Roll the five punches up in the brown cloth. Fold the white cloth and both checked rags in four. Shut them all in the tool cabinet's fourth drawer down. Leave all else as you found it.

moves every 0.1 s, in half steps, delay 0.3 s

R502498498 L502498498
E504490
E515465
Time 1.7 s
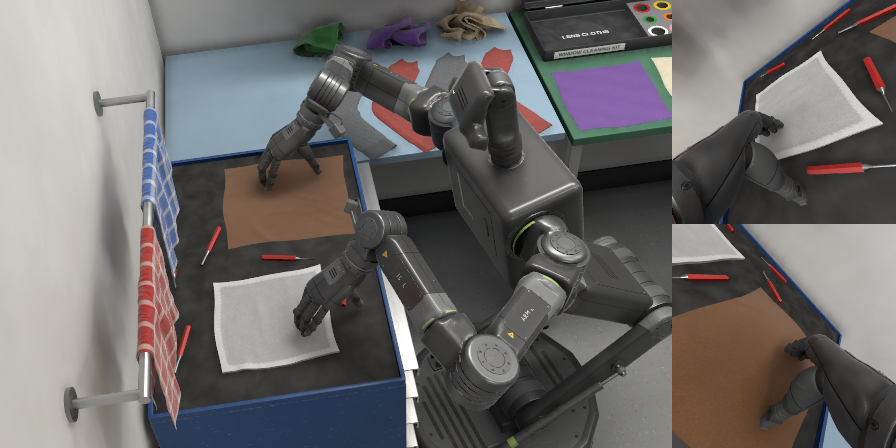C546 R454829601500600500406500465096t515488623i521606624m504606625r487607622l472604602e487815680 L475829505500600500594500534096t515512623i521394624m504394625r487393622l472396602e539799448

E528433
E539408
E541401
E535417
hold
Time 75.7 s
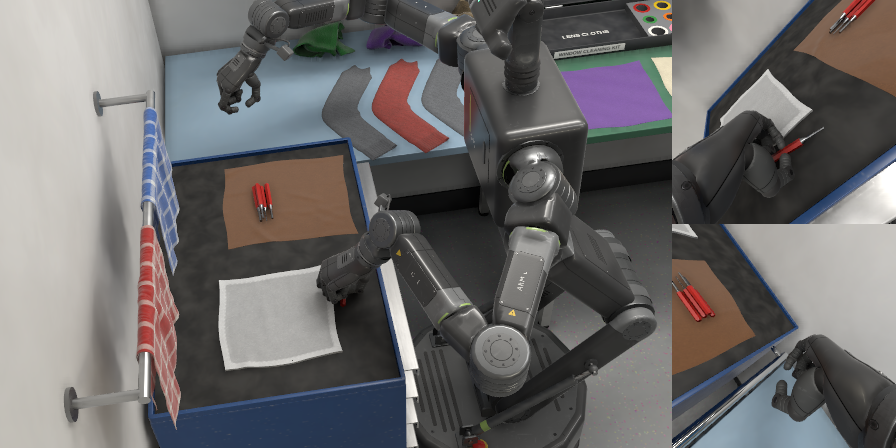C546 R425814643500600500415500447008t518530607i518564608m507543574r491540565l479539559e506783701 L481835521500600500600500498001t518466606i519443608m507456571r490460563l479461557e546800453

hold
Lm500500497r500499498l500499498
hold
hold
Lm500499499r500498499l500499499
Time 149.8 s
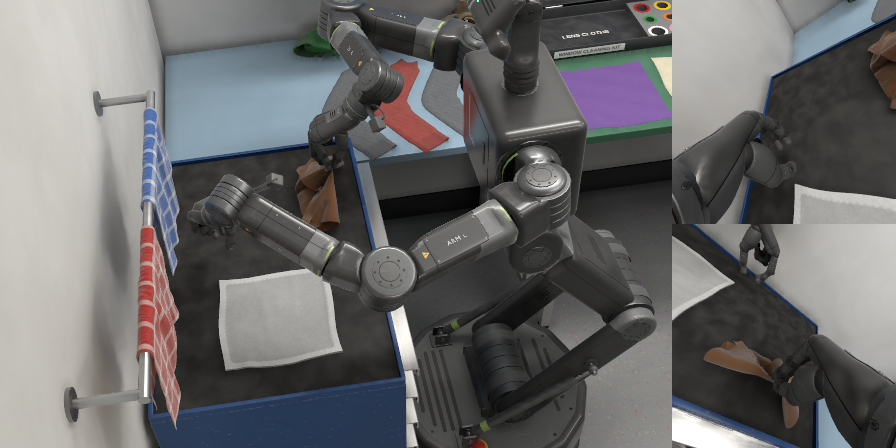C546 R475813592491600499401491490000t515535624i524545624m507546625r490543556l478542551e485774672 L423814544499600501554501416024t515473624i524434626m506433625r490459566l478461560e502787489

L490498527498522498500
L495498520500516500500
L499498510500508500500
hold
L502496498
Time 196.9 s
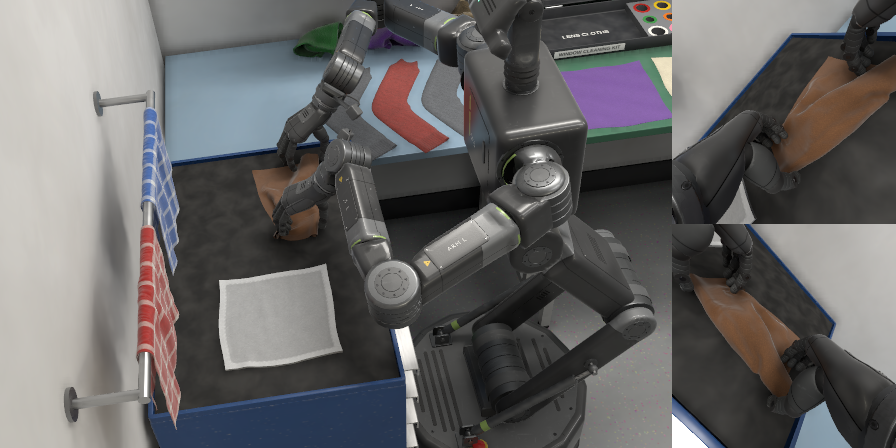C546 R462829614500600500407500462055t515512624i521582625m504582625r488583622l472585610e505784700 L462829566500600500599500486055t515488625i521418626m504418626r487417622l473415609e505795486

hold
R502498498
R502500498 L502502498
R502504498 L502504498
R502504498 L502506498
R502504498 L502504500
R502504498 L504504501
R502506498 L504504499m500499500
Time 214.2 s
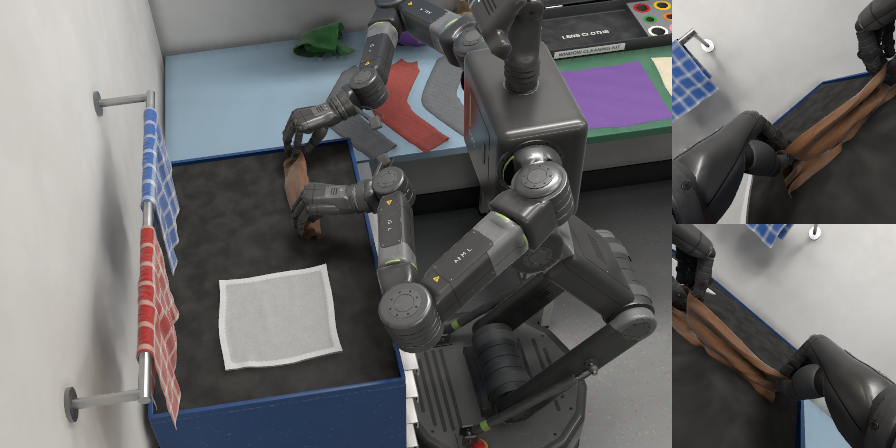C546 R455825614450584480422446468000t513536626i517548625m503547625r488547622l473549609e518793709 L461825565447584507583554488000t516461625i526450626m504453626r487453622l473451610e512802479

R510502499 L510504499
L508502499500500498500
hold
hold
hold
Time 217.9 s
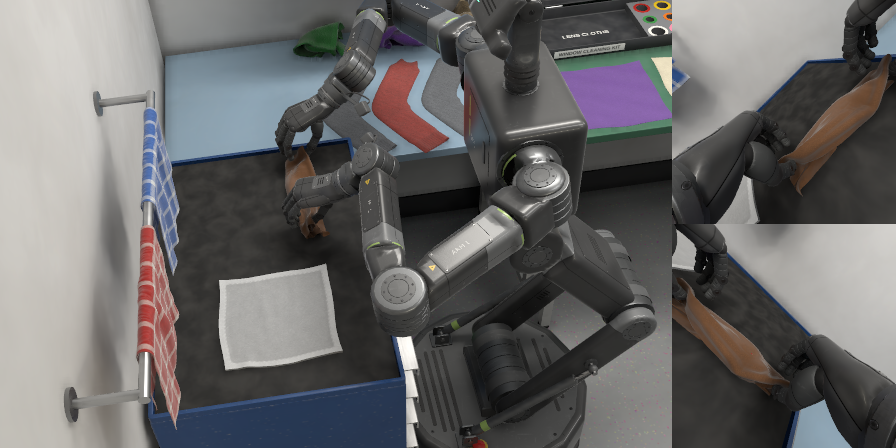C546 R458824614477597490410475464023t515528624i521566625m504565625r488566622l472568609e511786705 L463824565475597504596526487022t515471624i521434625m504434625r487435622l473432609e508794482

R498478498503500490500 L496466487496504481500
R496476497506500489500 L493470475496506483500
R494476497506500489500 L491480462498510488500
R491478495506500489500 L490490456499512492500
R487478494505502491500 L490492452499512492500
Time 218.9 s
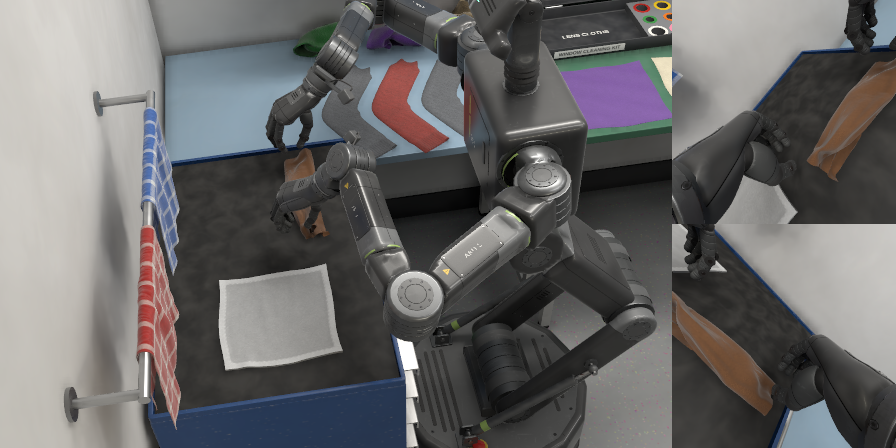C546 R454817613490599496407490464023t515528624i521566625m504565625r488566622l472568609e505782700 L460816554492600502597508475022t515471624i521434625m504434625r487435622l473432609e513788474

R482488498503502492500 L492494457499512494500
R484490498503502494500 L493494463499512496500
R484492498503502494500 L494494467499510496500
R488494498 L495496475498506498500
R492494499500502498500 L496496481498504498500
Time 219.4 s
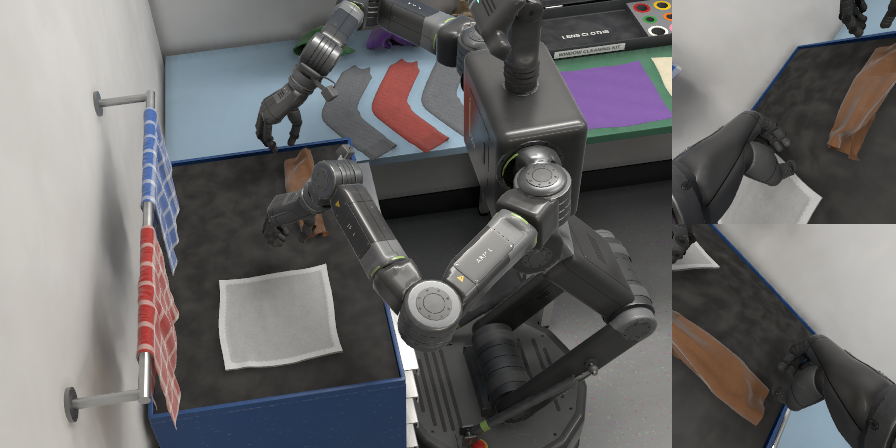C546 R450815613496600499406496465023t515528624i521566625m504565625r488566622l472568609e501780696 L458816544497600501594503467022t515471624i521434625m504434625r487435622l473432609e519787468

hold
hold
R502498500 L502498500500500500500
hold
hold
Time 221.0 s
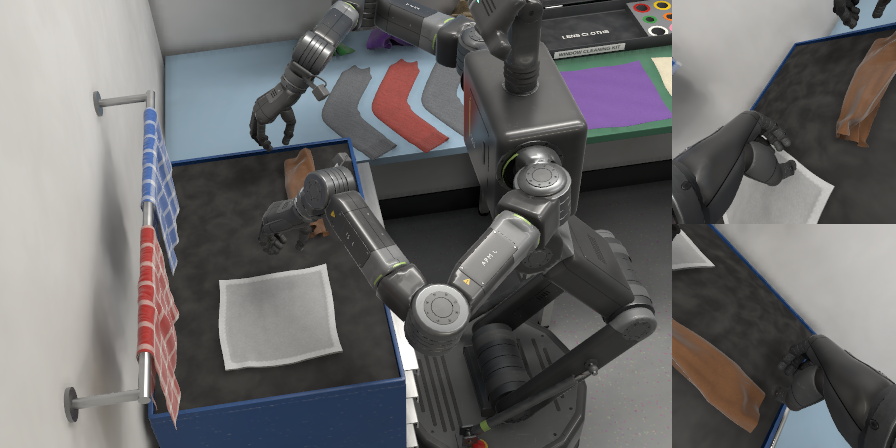C546 R447814613499600500406499467023t515528624i521566625m504565625r488566622l472568609e499779694 L456815539500600500592500461022t515471624i521434625m504434625r487435622l473432609e522787465

L504498488 B500545499
B500553499
R503498494502500500500 B500560499
R502498502 B500561499
B500558499
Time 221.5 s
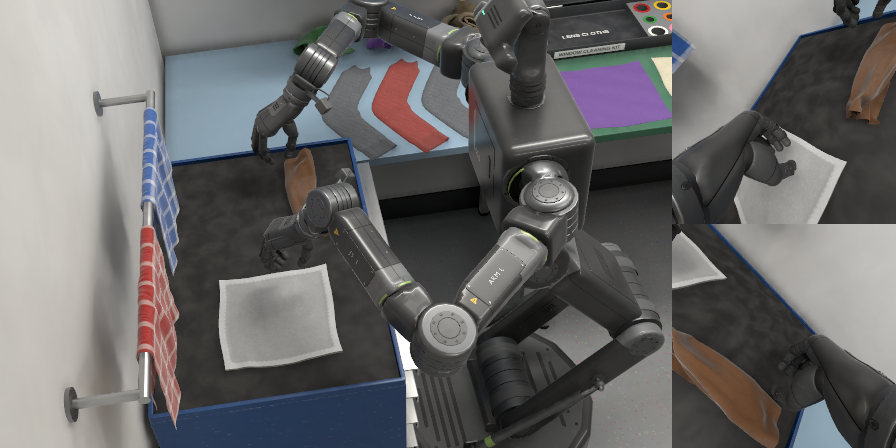C546 R449814599499600500406499467023t515528624i521566625m504565625r488566622l472568609e500779682 L458815524500600500592500461022t515471624i521434625m504434625r487435622l473432609e524787453

B500552498
B500545499
B500533499
B500519500
hold
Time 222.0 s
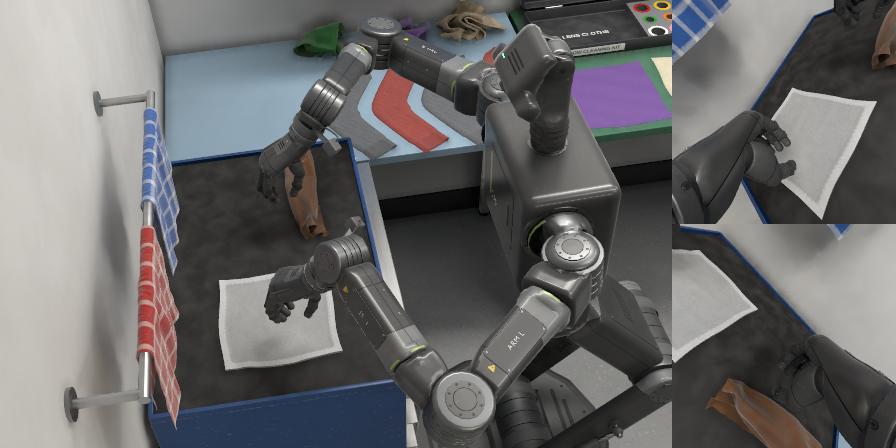C546 R453814569499600501405500468023t515528624i521566625m504565625r488566622l472568609e505779652 L462815495500600500592500461022t515471624i521434625m504434625r487435622l473432609e526787424

hold
hold
hold
hold
hold
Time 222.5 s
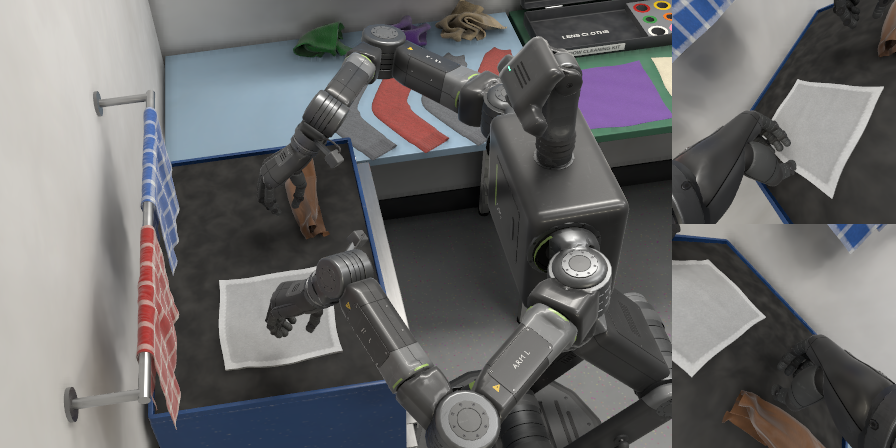C546 R453814564499600500405500468023t515528624i521566625m504565625r488566622l472568609e507779644 L463815489500600500592500461022t515471624i521434625m504434625r487435622l473432609e527786415

hold
hold
hold
R501500494t500495500i500505500m500505500r500505500l500505500 L498500500500498500500t500505500i500496500m500496500r500495500l500495500
R498502482t500490500i500510500m500511500r500511500l500511500 L496502498500494500500t500511500i500490500m500490500r500489500l500490500
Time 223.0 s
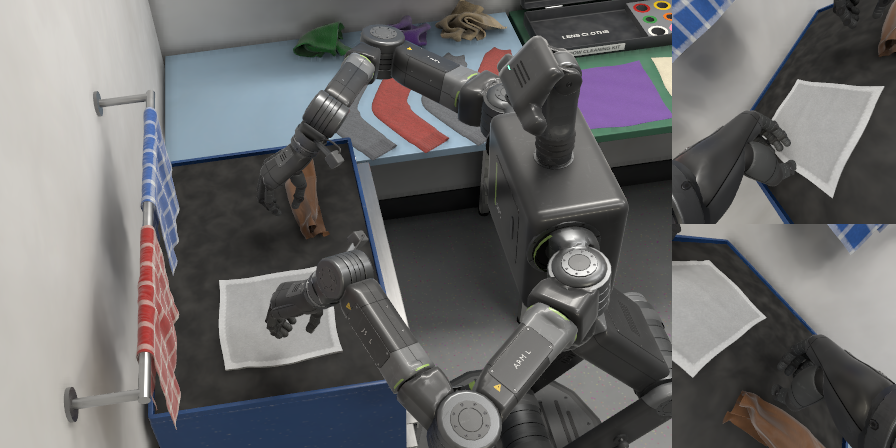C546 R454814562499600500405500468023t515528624i521566625m504565625r488566622l472568609e506779643 L463815488500600500592500461022t515471624i521434625m504434625r487435622l473432609e527787415

R496506469500498500500t500485500i500515500m500515500r500512500l500515500 L491506495502490500500t500515500i500485500m500485500r500485500l501488500
R493508461498498500500t500483500i500516500m500517500r500514500l500516500 L488508497502488500500t500517500i500483500m500483500r500484500l500484500
R493508459t500486500i500513500m500514500r500514500l500513499 L484510496502488500500t500514500i500486500m500486500r500486500l500487499
R493508457498498500500i500508500m500508500 L484510496500488500500t500509500
R493508459 L485510494502488500500l500497499
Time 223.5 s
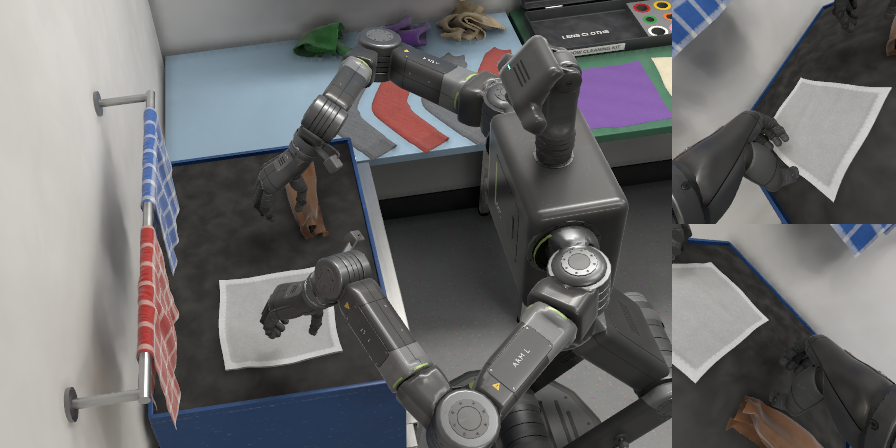C546 R453815559500600500406500467048t515516624i521579626m504579625r488577622l472582609e504779641 L461816488500600501594501465047t515484624i521422625m504421626r487421622l473420610e527787415

R493510457498498500500 L486508496502486500500
R493510459 L486508496502486500500
R493510459498498500500 L486508496500488500500
R493508459 L484510496500488500500
R493508459498498500500 L486510496502488500500
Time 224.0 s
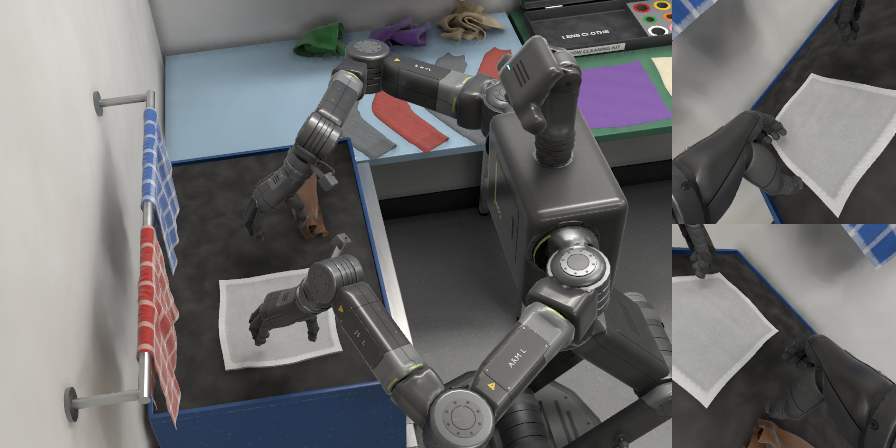C546 R450817548500600499406500466069t515504624i521589626m504589625r488589622l472592608e498781633 L457819487500600502597501475070t515496624i521411625m504411625r487410622l472409609e526788416

R493508457e482498468 L488512497502488500500
R493510457 L491514495502490500500
R493508459498498500500 L492516497500492500500
R493510461 L494516497500494500500
R493516463 L496518501500496500500
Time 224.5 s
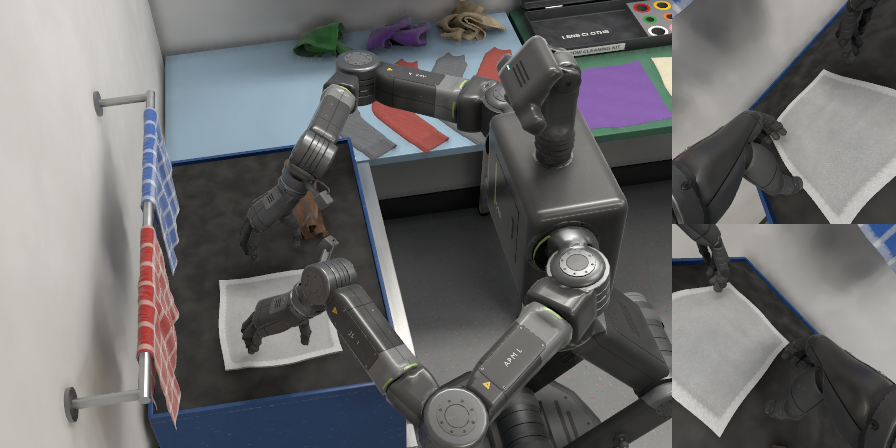C546 R448820538501600498407500464070t515504624i521589626m504589625r488590622l472592608e493782625 L453822486500600503599501485070t515496624i521411625m504411625r487410622l472408608e524790418

R496524469 L498518502
R498528480 L502516502
R501528492 L502512500
R502522500 L502508500
R502516502 L502506500
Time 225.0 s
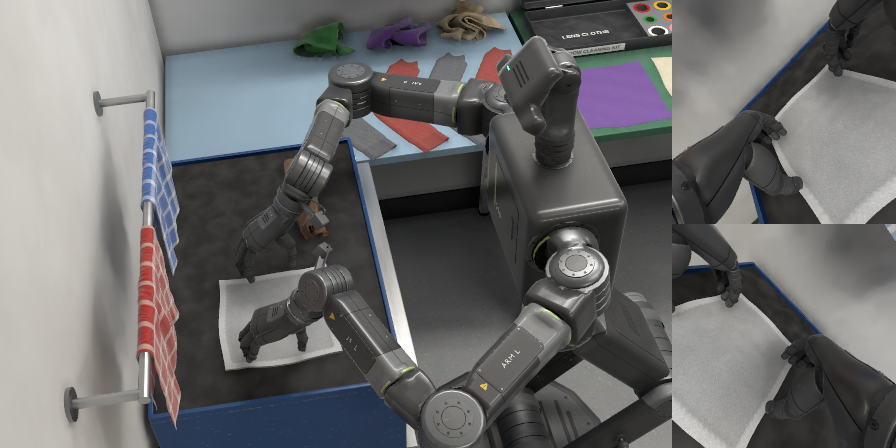C546 R446825529501600497407500464070t515504624i521589626m504589625r488590622l472592608e490784617 L452827486500600504599500489070t515496624i521411625m504411625r487410622l472408608e523792419

R502508502
hold
R502498500500498500500
hold
hold
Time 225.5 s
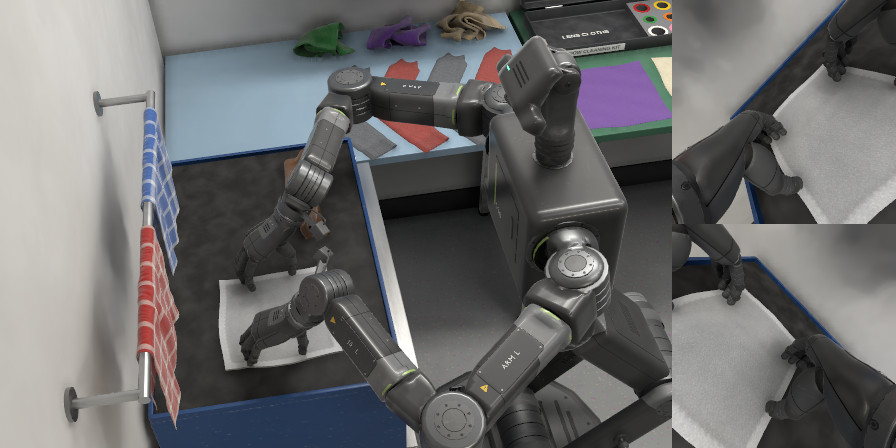C546 R446829529501600497407500464070t515504624i521589626m504589625r488590622l472592608e489787616 L452829486500600504599500489070t515496624i521411625m504411625r487410622l472408608e524793419

hold
hold
hold
R502498502
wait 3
L502500502
R502502502 L502502502
R502504500 L502506502
R502506500 L502506500
R502506500 L502506500
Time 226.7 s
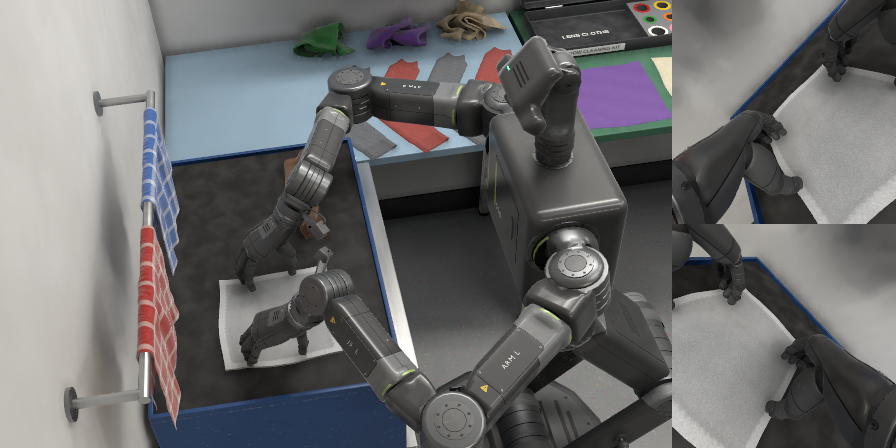C546 R446829529501600497407500463070t515504624i521589626m504589625r488590622l472592608e490787616 L452829486500600504599501489070t515496624i521411625m504411625r487410622l472408608e524793419

R502506500 L502506500
R502508500
hold
L502506502
hold
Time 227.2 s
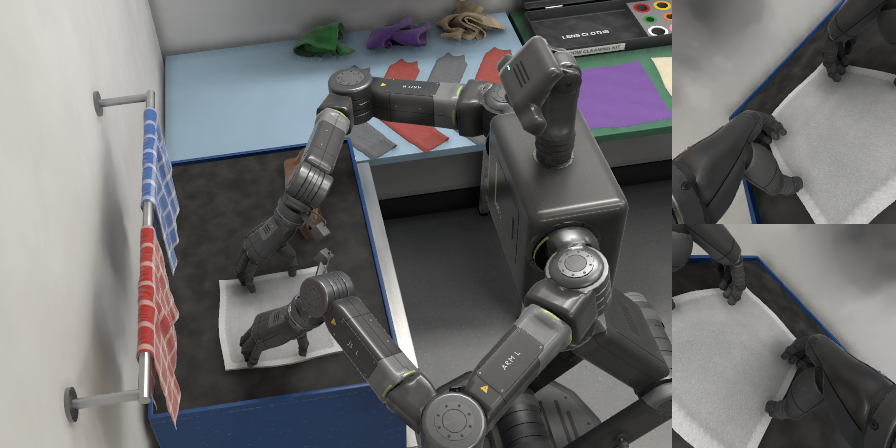C546 R446830529501600497407499463070t515504624i521589626m504589625r488590622l472592608e490787616 L452830486499600504599501489070t515496624i521411625m504411625r487410622l472408608e524794419

hold
Rt501500501
Rm500501501 L502506500
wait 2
Rt501502500i500499500m500499500r500496500l500496501 Lt500497500i500502500m500503500r500502500l500503501
Rt501506500i500496500m500498500r500494500l500494501 Lt500491500i500508500m500509500r500508500l500508501
R504506500t501511500i500494500m500497500 Lt500488500i500512500m500512500r500511500l500512501
Rm500496500l500498500 Lt500488500i500512500m500512500r500512500l500511500
Rt500510500i500495500m500495500r500497500l500497500 Lt500489500i500512500m500512500r500512500l500510500
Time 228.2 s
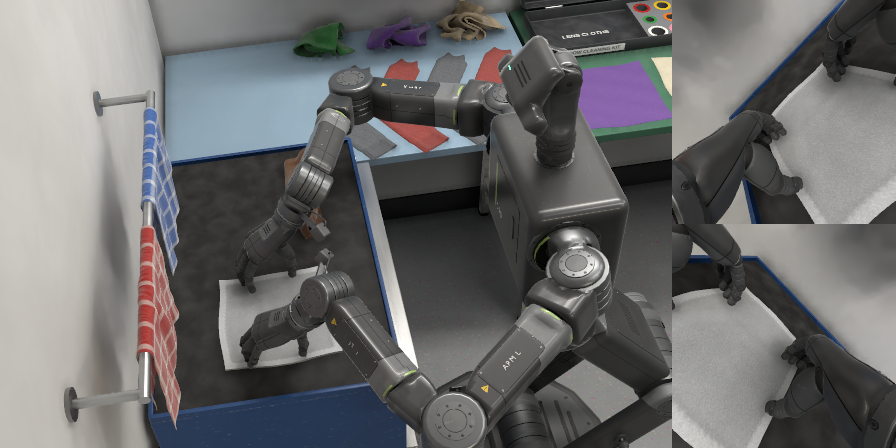C546 R446830529501600497407499463069t515504625i521589626m504589625r488589622l472590609e490788616 L452830486499600504599501489070t515496624i521411625m504411625r487410622l472409609e524794419

R502506502t500508499i500494500m500494500r500495500l500495500 Lt501490500i500512500m500512500r500513500l500510500
Rt500508499i500494500m500494500r500494500l500495500 Lt501490500i500513500m500511500r500513500l500511500
Rt501508499i500493500m500494500r500494500l500495500 Lt500490500i500506500r500506500l500504500
Rt501508499i499493499m500493500r500494500l500495500 Lt500489500i500506500r500504499l500505500
Rt500507499i499493499m500493500r500494500l500494500 Lt500499499i500504499m500501500r500505500l500506500
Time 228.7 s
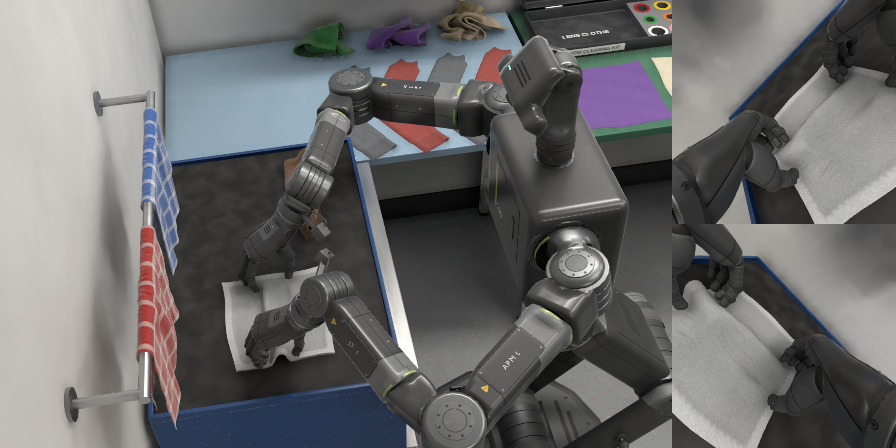C546 R446830529501600497407500463055t515513625i521583626m504584625r488582622l472584610e490788616 L452830486499600504599501489042t514483624i521426626m504427625r487427622l472425610e524794419

Rt500506499i499494499m500494500r500495500l500495500 Lt501495499i499508499m500503500r500507500l500508500
Rt500505500i500494500m500495500r500495500l500495500 Lt501491498i499510498m500505500r500506500l500507499
R501506504t500505500i500495500m500496500r500496500l500496500 Lt501491498
Rt500505500i500495500m500496500r500496500l500496500 L504504499t501493498i500507498m500503499r500503500l501503500
Rt500505499i500495499m500495500r500496500l500496500 L504504499t500496499i500506499m500502500r500503500l501502500
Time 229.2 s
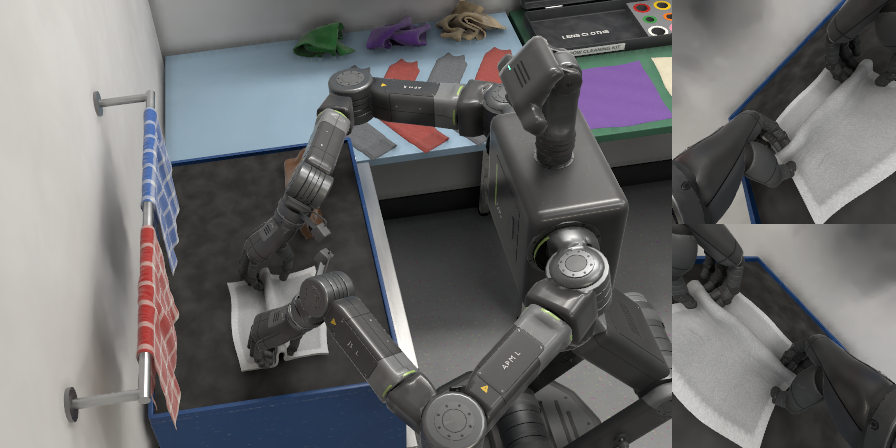C546 R446830528501600497407499462035t516524623i521574625m504575625r488573622l472575609e490788616 L452830486499600504599501488022t515473624i522436626m504436625r487439622l472437610e524794419

Rt500504499i500495499m500495500r500496500l501496500 Lt500498500
R501506504t500504499i500495499m499496500r500496500l501496500 L502506498t500499500i499504499r500502500l500502500
R501506504m499497500 Lt500501500m500501500r500502500l500502500
Rr500498500l500498500 Lt500502501i500502500r500502500l500502500
R501508504t500502500i499497500m500498500r500498500 Lt500502501m500500501
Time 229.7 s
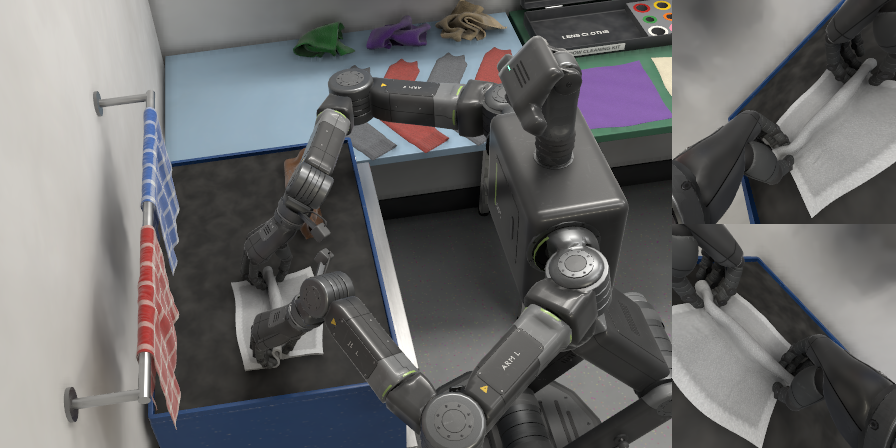C546 R446831528501600496407499462020t516532623i521566624m505568624r488565622l472567610e490788616 L452830486499600504599501488005t516464622i521444625m504442624r487446622l473444609e524794419

Rt500502500m500498500l500498500 Lt500503501
Rt500502500m500498500r500498500 Lt500502501m500500501r500501500l500501500
Rt500502500i500497500m500498501r500498500l500498500 Lr500502500
Rt500502500i500497500 Ll500501500
Rt500503499i500496499m500497500r500498500l500498500 Ll500501500
Rr500498500l500498500 Ll500501500
R503506504t500502500m500498500 Lm500500501
hold
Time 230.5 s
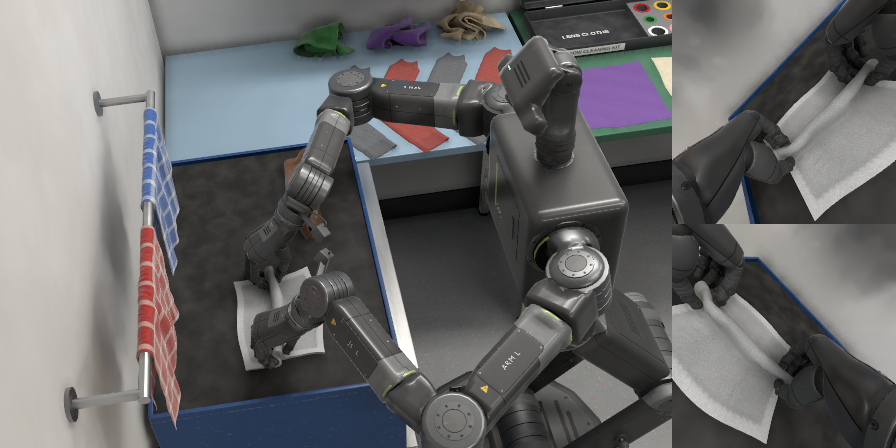C546 R446831528500600496407499462010t516537622i521561625m504562624r488560622l473562609e490788616 L451830486499600504599501488007t515466624i521445625m504443625r487450622l472447609e524794419

hold
R501508504t500502500i500497500m500498500r500499500l500499500 Lr500501500
Rr500498500 Ll500501500
Rl500498500 L504506497
R503506506i499497500r500498500
Rt500499500i499498500
Rt500498501i500499500m499499501l500499500
R501508504t499497501r500499500
Rt499497501l500499500
Rr500499500l500499500
Rt500497501i500500501
hold
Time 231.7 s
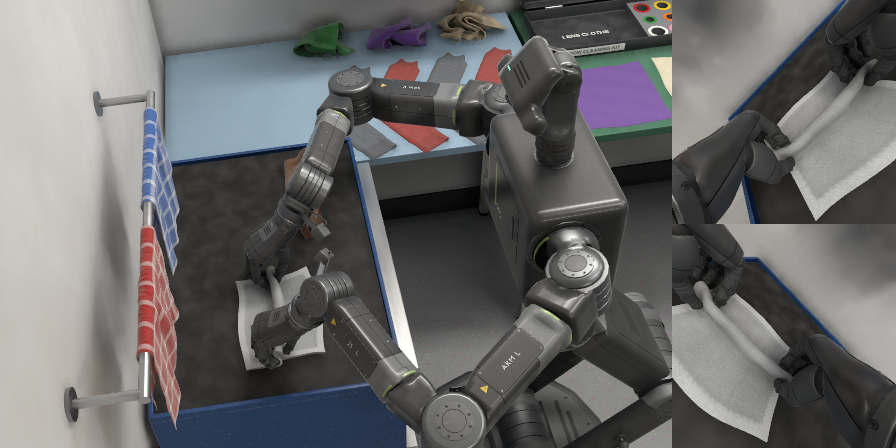C546 R446831528500600496407499462006t516538623i521559625m504559624r488556622l472557609e490788616 L452830486499600504599501488007t515466624i521445626m504444625r487450622l472449609e524794419

R503508506t500501500i500499500m500499500 Lt500497500i499504499m500502500
R503506506t500507498i499496498m500497499r500499500l500499500 L502504498t500492498i499507498m500503499
R503504506t501511496i499493497m500496499 Lt501487496i499510497m500504498
Lt501488496m500504499r500501500l500501500
R501502504 L502502496
Lt501488496i499509497
L504502497m500503499r500501500l500501500
Lt501487496
Lr500501500
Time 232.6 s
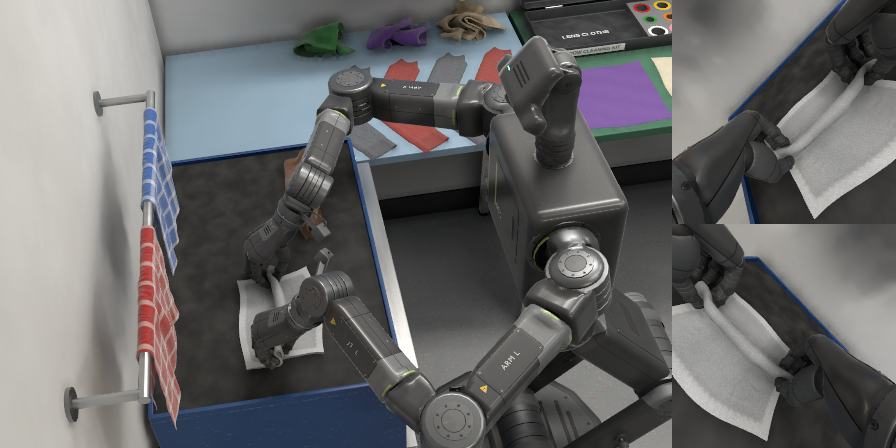C546 R446830528501600496407499463002t516540622i521557624m504557624r488554622l472555609e490788616 L451830486500600504599501488002t515464623i521447626m504446625r487451622l472450609e524794419

L502502496i499510497m500504499
hold
Lt501487496i499510496
Lt501486495i499510496m500504498
R501500504
R501496504500502500500 L502496496
R501488504 L502488496
R500476504500502502500r500499500 L500476498500498502500
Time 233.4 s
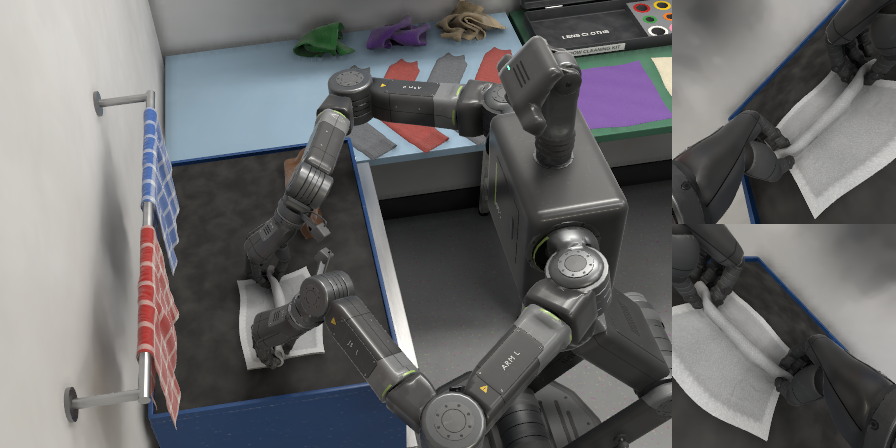C546 R446830528501600496407499463002t516540622i521557624m504557624r488554622l472555609e490788616 L452830486500600504599501488002t515464624i521447626m504447625r487452622l472451609e524794419

R500464502 L500466500
R502460502500500502500 L502460500
R502460500500500502500 L502458500500500502500i499511496
R500462502500500502500 L500460500
R498462500500500504500 L498462500500500502500
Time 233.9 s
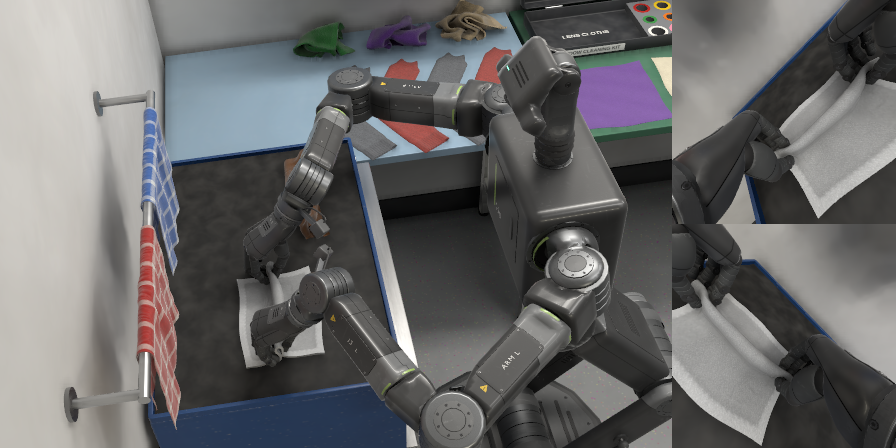C546 R446827529500600496407499464002t516540622i521557624m504556624r488553622l472555609e490786616 L451827486499600504599501489001t515464624i521447626m504447625r487452622l472451609e524793419

R496460500 L494462499500500504500
R494462499 L492464499
R490462501498502502500 L490464499500500504500
R486464500498502504500 L488464499
R484468500e499478494 L484468498500500504500
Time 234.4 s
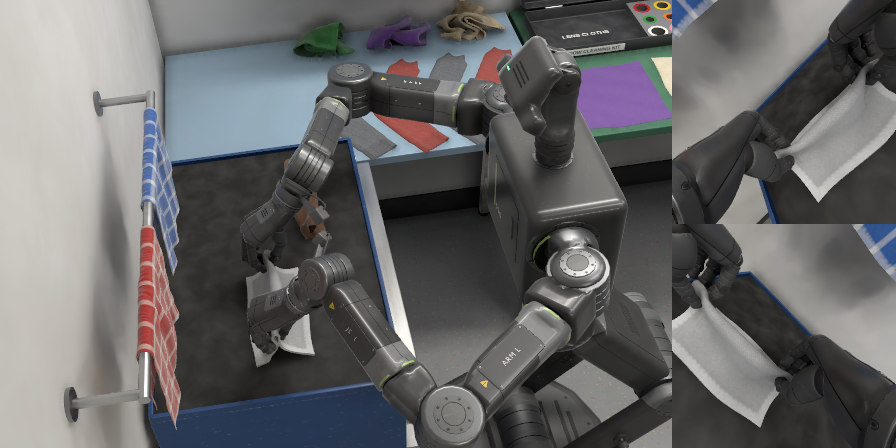C546 R445818528498600496407497463002t516540622i521557624m504556624r488553622l472555609e489782616 L451818486497600504599503489001t515464624i521447626m504447625r487452622l472451609e523789419

R480470500500500504500e499480494 L480470498
R476474499 L476474497500500504500
R472480499500500504500 L472478497
R470484496 L470486494
R468488496 L468492494502500502500
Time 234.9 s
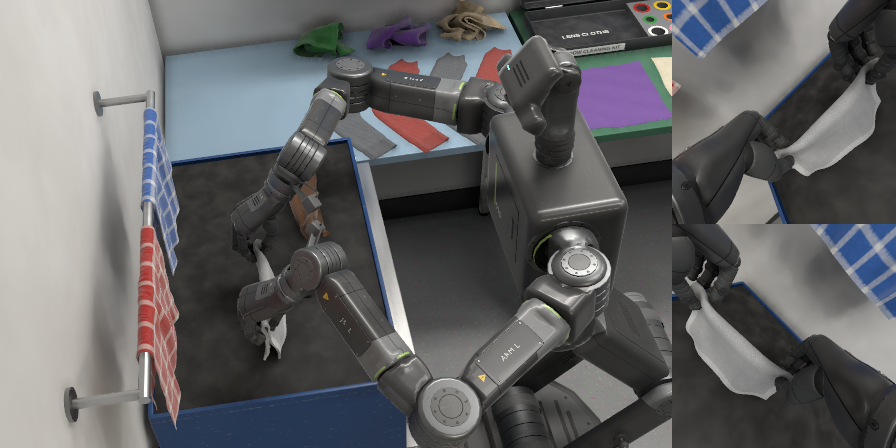C546 R441810528496600495407494464002t516540622i521557624m504556624r488553622l472555609e489778614 L447810485495600504599506489001t515464624i521447626m504447625r487452622l472451609e521786421

R470494498498500502500 L472496497
R474496499 L474496497500498502500
R482498500 L482496498
R488496501500500502500 L488496499500500502500e498492502
R494498501 Le500494500
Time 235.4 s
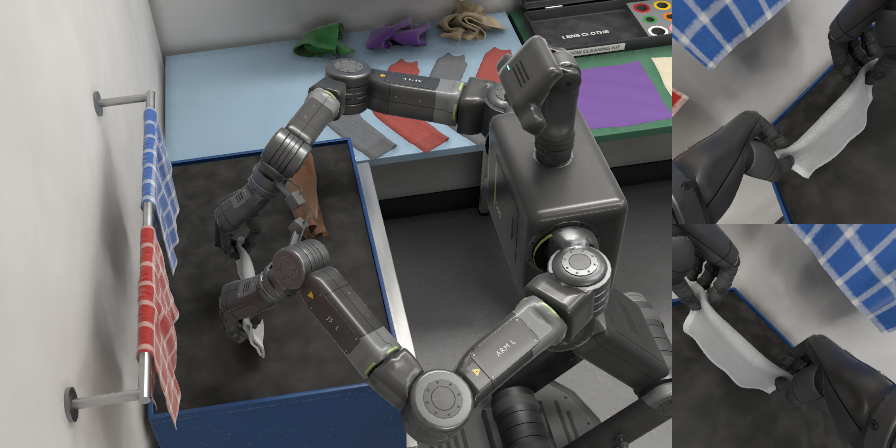C546 R434807527494600495407493464002t516540622i521557624m504556624r488553622l472555609e488777611 L440807484493600504599507489001t515464624i521447626m504447625r487452622l472451609e518785424

hold
L502498500
hold
hold
hold
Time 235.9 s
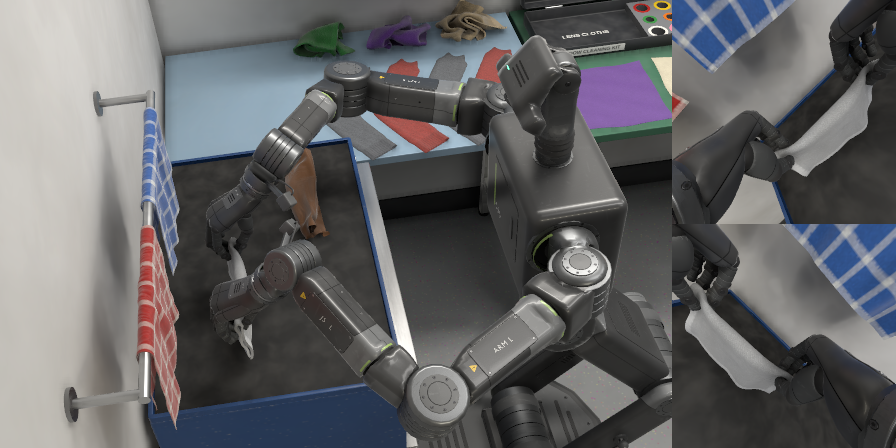C546 R430807526493600494407491464002t516540622i521557624m504556624r488553622l472555609e487777610 L436807484492600504599508490001t515464624i521447626m504447625r487452622l472451609e517784425

hold
hold
hold
hold
hold
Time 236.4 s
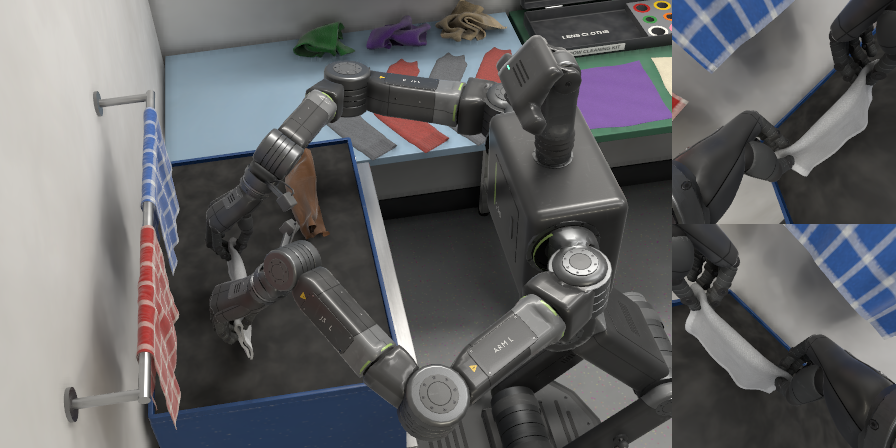C546 R430807526493600494407491464002t516540622i521557624m504556624r488553622l472555609e487777610 L436807484492600504599508490001t515464624i521447626m504447625r487452622l472451609e517784425

hold
hold
hold
R508498503 L508498501500500502500
R514498504500500502500 L514498502
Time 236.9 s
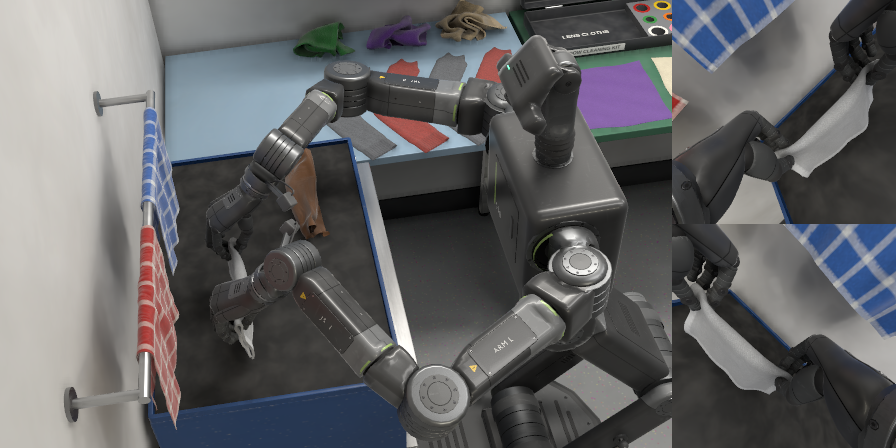C546 R430807526493600494407491464002t516540622i521557624m504556624r488553622l472555609e487777610 L436807484492600504599508490001t515464624i521447626m504447625r487452622l472451609e517784425

R524500503498500504500 L524500505500500504500
R530500504497500506500 L530500506499500506500
R534502504497500506500 L533502506501500506500
R534502504497500506500 L532504506501500506500
R532506504497500506500 L532506504501500508500
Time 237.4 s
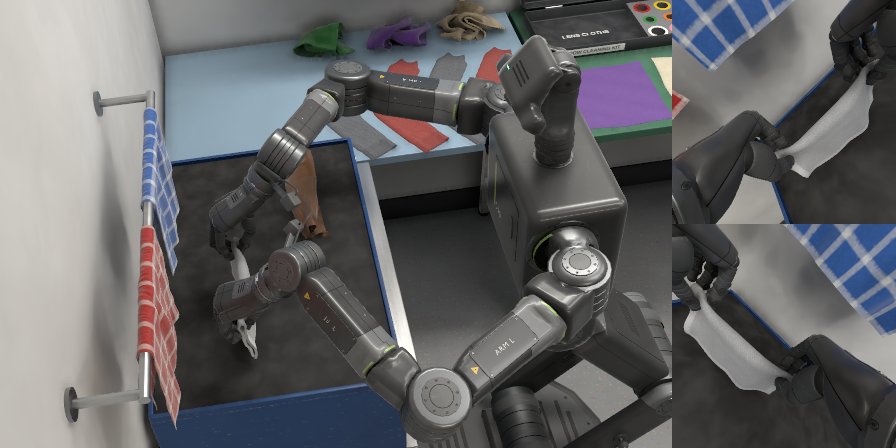C546 R432807527492599493407490464002t516540622i521557624m504556624r488553622l472555609e488777611 L438807484491599504599510490001t515464624i521447626m504447625r487452622l472451609e518784424

R530510506497498508500 L530510504501500508500
R528512505497500510500 L530512504501500510500t501486496
R528514505497500510500e507508521 L528514505501500510500
R528516505497500510500 L528516505501500510500
R528516505497500512500 L528516503501500510500m500505498
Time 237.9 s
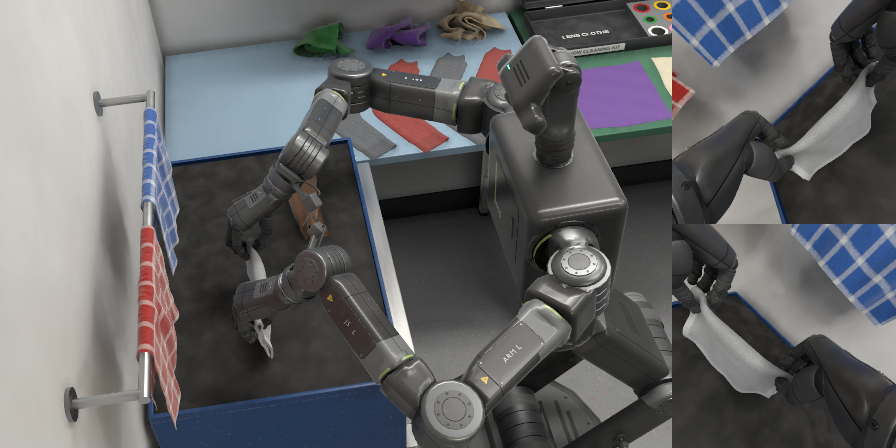C546 R439809527487599491408484464002t516540622i521557624m504556624r488553622l472555609e489780616 L445809485484599505598516490001t515464624i521447626m504447625r487452622l472451609e522787419

R528518503495500511500 L528518503501500512500
R528516505495500511500 L528518503500500514500t501486495
R528518505495500511500 L526518503502500512500
R528518505497500512500 L526518503502500512500e522512485
R526520505497502512500 L526518503502500514500
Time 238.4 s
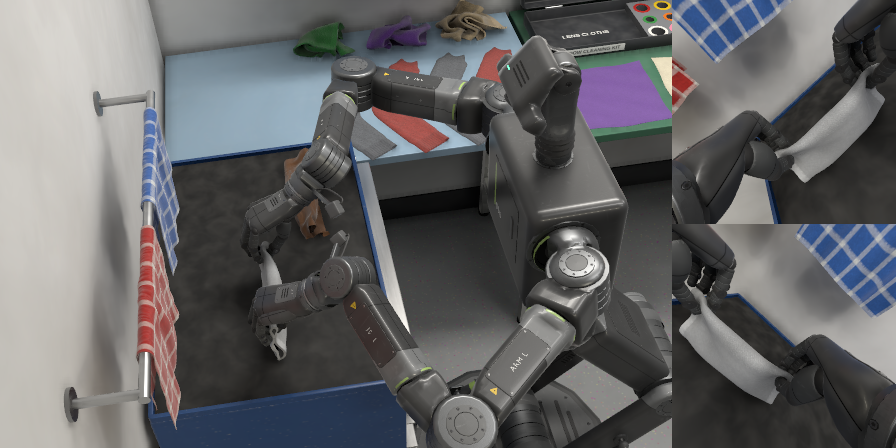C546 R445813528478597488410475465002t516540622i521557624m504556624r488553622l472555609e491783621 L451813486475597506596525490001t515463624i521446626m504447625r487452622l472451609e527791415

R526518505494502513500 L528520503500498514500
R526518503494500513500i500494498 L526518503500498514500
R526518505494500513500 L526518503500500514500
R526520505494500513500 L526520503502500514500
R528520505494500513500e509520509 L528520505502500514500
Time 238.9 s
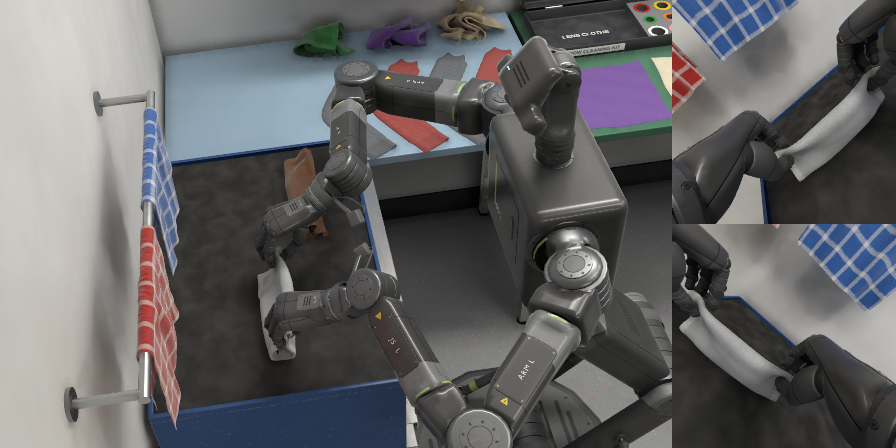C546 R451817529468593484413464467001t516540622i521557625m504556624r488553622l472555609e493788624 L456818487464593507593536491001t515463624i521446626m504447625r487452622l472451609e533795412

R528520503494500513500 L526520503502500514500
R526518505494500513500 L526518503500500514500
R526518505494500513500 L526518503500500514500
R526518505496500514500 L526518505502500514500
R524516503497502512500 L524518505502500512500
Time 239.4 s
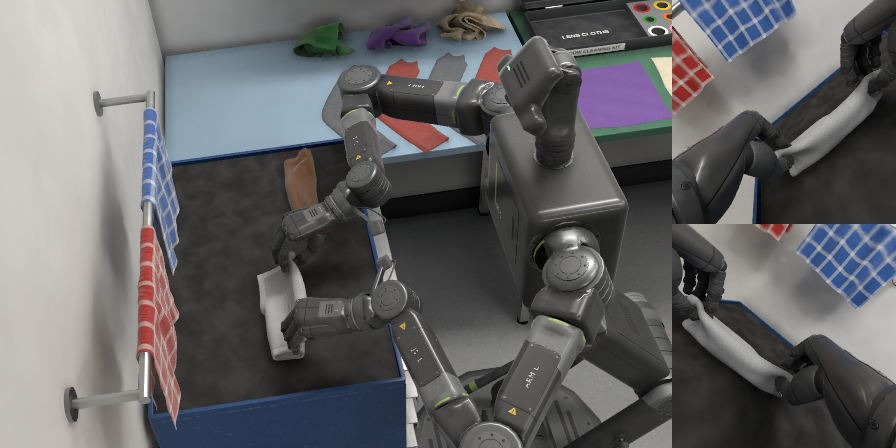C546 R456822530458588480417453469001t516540622i521558625m504556624r488553622l472555609e495794627 L462822488453588508588547492001t515463624i521446627m504447626r487452622l472451609e538801409

R520514502497502510500 L522514503501500510500
R518510502495500507500 L518508502501500508500
R512506503497500506500 L512506501501500506500
R508502503498500504500
hold
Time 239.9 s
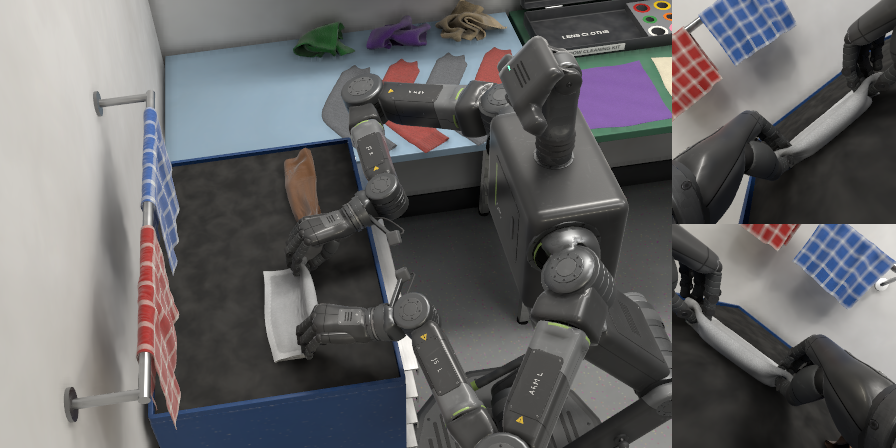C546 R461826530449583477422444471001t516541622i521558625m504556624r488553622l472555609e497801628 L467827488444582509582556492001t515463624i521446627m504447626r487452622l472451609e544807408

L502498500
hold
hold
R502496500502500498500t500505499i500495499m500499500r499502500l500501500 L502496502498498498500t501489496i499510496m501503498r500499500l500499500
R502494500503500494500t500496501i500502500m500505500r499508500l500508500 L502494502499498496500t500499499i500500499m500495500r500492500l498492501
R502492500503500490500t499486502i500510500m500511500r500511500l500510500 L504492502499500492500t500510501i500488500m500487500r500482501l499482501
